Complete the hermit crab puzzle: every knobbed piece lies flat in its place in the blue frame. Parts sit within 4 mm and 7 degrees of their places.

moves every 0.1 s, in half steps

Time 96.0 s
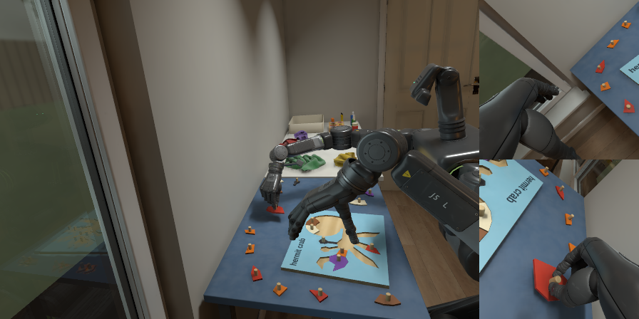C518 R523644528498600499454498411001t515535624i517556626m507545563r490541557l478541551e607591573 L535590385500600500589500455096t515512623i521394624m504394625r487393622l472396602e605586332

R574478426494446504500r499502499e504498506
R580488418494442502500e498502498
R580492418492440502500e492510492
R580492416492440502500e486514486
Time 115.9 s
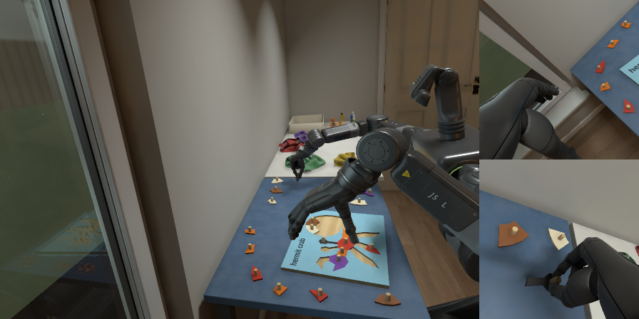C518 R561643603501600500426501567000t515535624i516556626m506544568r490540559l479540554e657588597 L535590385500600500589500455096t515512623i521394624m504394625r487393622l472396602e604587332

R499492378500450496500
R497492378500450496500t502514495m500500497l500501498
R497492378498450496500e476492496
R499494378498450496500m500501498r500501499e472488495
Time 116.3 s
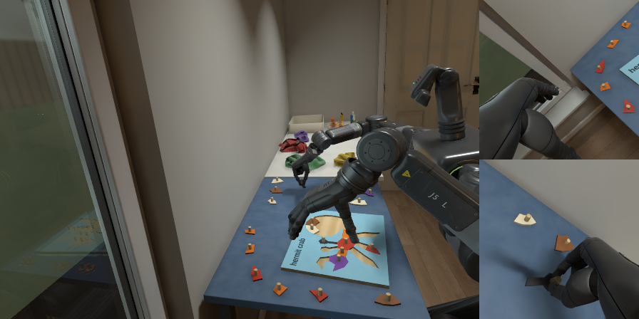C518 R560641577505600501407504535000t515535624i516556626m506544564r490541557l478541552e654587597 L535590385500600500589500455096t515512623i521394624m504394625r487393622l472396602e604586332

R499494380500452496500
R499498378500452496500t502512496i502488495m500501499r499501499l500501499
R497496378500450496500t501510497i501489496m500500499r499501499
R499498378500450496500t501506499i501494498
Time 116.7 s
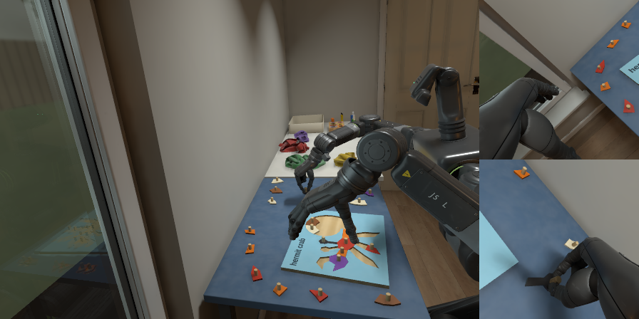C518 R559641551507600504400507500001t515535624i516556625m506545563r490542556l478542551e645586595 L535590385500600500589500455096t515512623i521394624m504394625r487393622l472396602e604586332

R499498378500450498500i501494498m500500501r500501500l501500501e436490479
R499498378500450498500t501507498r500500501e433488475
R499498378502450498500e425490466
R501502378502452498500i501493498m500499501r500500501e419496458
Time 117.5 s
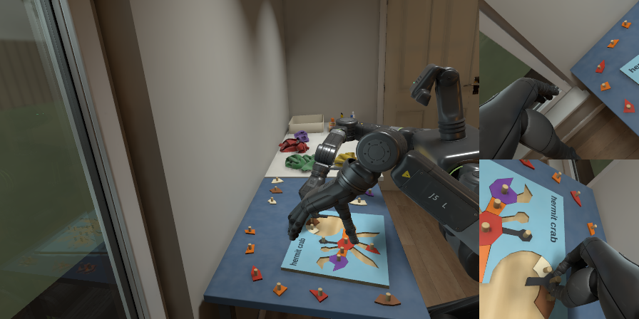C518 R557642499505599513427512433001t515534624i516557626m506544565r490542557l479542552e612584577 L535590385500600500589500455096t515512623i521394624m504394625r487393622l472396602e604586332

R501504380502452500500
R501504380502452500500t502509498i501491497m500501499r500500499
R500504396502456500500t501510497i501489496
R502504412502464502500t502511497i502488496r500501499l500500499
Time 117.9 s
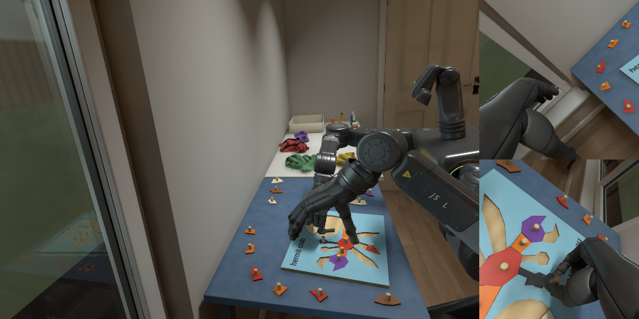C518 R556643474501599516455515412001t515535624i516557626m506545564r490542557l479542552e596585560 L535590385500600500589500455096t515512623i521394624m504394625r487393622l472396602e605586332

R501504440500476502500t502513496i502487495m500500499e471504451
R503508464500484500500t502514495i502485494
R502526484500492500500r500500499
R502540494
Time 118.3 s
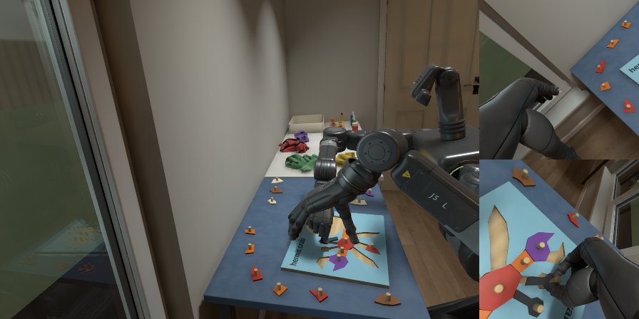C518 R556646464498599517467515407001t515535624i516556625m507545563r490543556l478542551e592587552 L535590385500600500589500455096t515512623i521394624m504394625r487393622l472396602e604586332

R502530498t501510497i501491497
Rt501506498i501494498
Rm500500501r500500501l500500501
hold
hold
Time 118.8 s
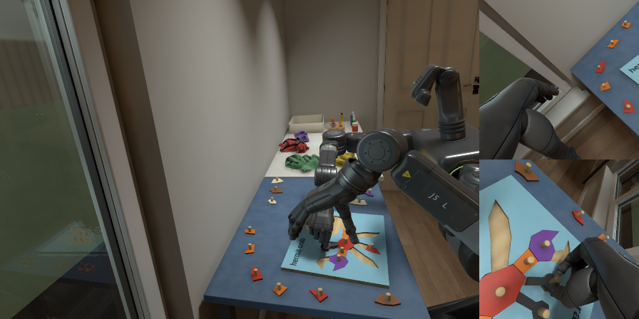C518 R556650464498599517467515407002t515534624i516556626m507545564r490543557l478542552e591590551 L535590385500600500589500455096t515512623i521394624m504394625r487393622l472396602e604586332

R502498502500498500500
R502500504498500502500
R502504504498502504500
R502508504498502504500
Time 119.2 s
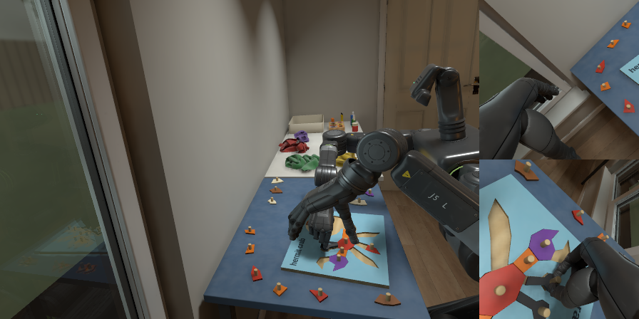C518 R556651464497599516466514407002t515534624i516556626m507545564r490543557l478542552e592590552 L535590385500600500589500455096t515512623i521394624m504394625r487393622l472396602e604586332

R502508502m500499501r500499501l501499501
R502506500
R502502498
R502502498494500500500
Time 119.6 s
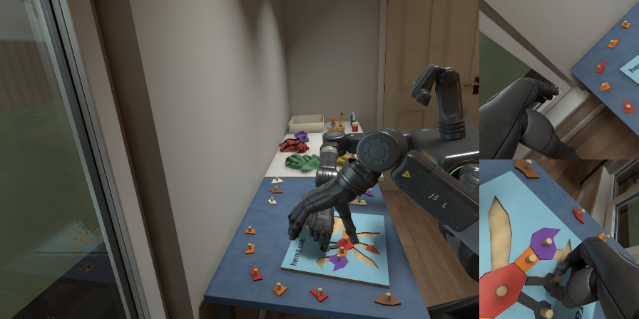C518 R556653464496599515466513407001t515534624i516556626m507544565r490542558l479541553e592591552 L535590385500600500589500455096t515512623i521394624m504394625r487393622l472396602e604586332

R500502504486500498500
R500502510478500498500
R500502510476502498500
R502504508482502498500
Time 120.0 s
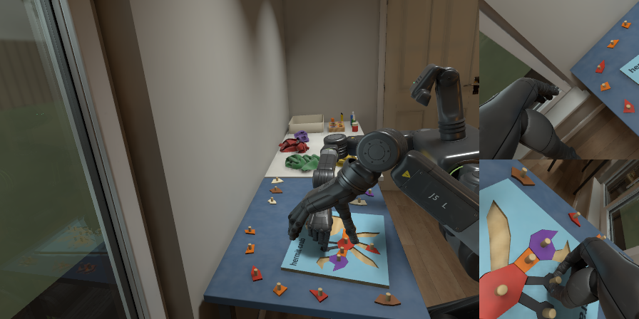C518 R556654465498600502466501406001t515534624i516556625m507544565r490542558l479541553e595597558 L535590385500600500589500455096t515512623i521394624m504394625r487393622l472396602e604586332

R502502504490500500500
R502498502
hold
hold
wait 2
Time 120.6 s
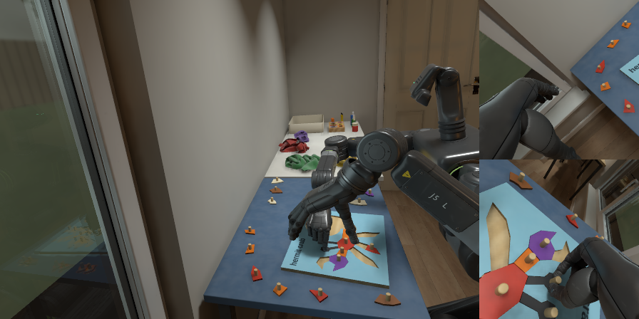C518 R556654465498600498466497406001t515534624i516556626m507544565r490542558l479541553e597599560 L535590385500600500589500455096t515512623i521394624m504394625r487393622l472396602e604586332

R502500502
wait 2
Rt500504499i500497499
R504502502t500499500i500499500
Ri500501500
Rt500498500i500501500
R502498502t500497500i500502500e498492498
R502492502t500496500i499503500
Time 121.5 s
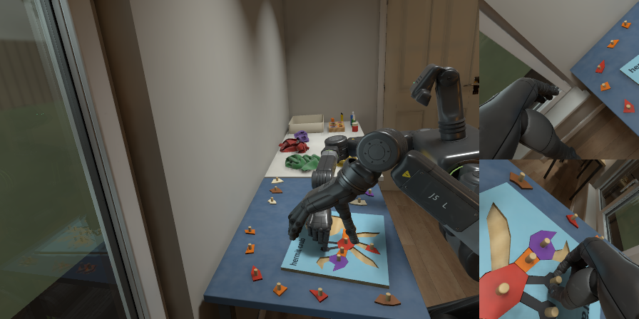C518 R556654465498600498466497406004t515533624i516559626m507544565r490542558l479541553e597598560 L535590385500600500589500455096t515512623i521394624m504394625r487393622l472396602e604586332

R502482502t500492500i499509499m500500502r500500502l500500502
R504472502t500496500i499507499
R508462510500500500500t500499501m500497505r500497504l501498503
R513460524m500498505r500498504l501498503
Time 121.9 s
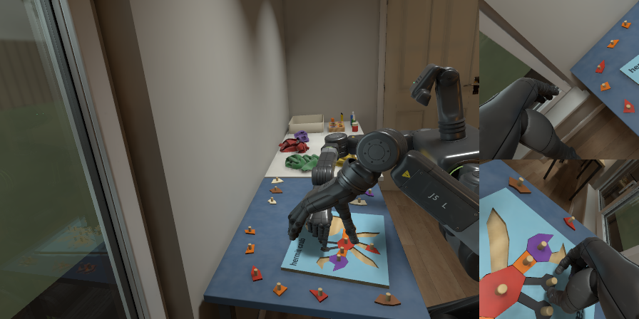C518 R557649466498600498466497406013t515527624i515566625m507543568r490541561l479540555e597595561 L535590385500600500589500455096t515512623i521394624m504394625r487393622l472396602e604586332

R525470551t500501500l501499503
R538484575i500499501m500500502r500500502l500500502
R550492597m500501502r500500502e568492577
R556492607i500499500r500500502l500500501e584490582
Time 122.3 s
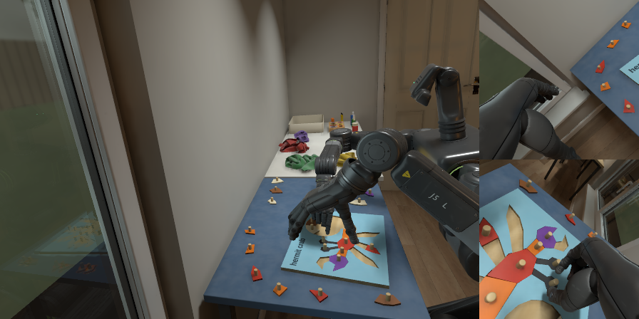C518 R565645483498600498466497406011t515528624i515566626m507542572r490540565l479539558e613592579 L535590385500600500589500455096t515512623i521394624m504394625r487393622l472396602e605586332

R558490611l500500501
R560492611502500498500m499501501l500500501
R560496613m499501501
R558496613m500501501
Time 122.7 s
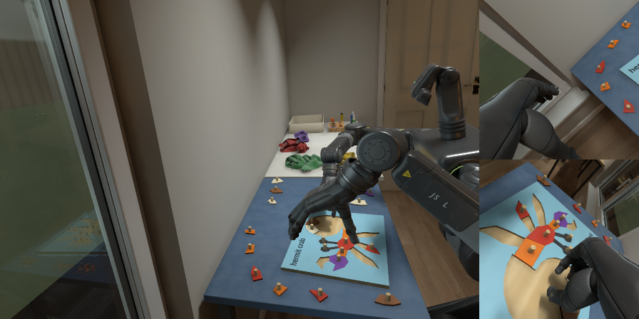C518 R576644504498600498465498406012t515528624i515566625m506543573r490540566l479539559e631593590 L535590385500600500589500455096t515512623i521394624m504394625r487393622l472396602e605586332

R556496611e621494545
R558496611e621490533
R558496613
R558498613502500498500
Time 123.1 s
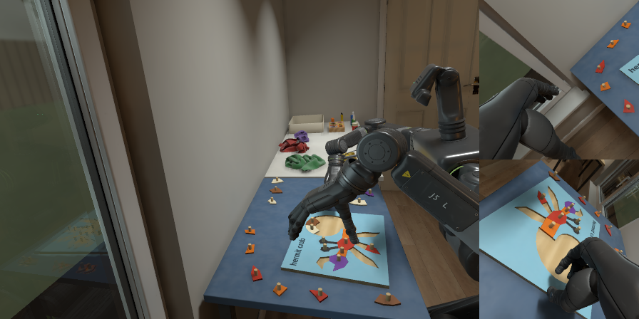C518 R588643528498600498465498406012t515528624i515566625m507544574r490540566l479539559e657592597 L535590385500600500589500455096t515512623i521394624m504394625r487393622l472396602e604586332

R558500613
R558502613
R556502613
R556504613
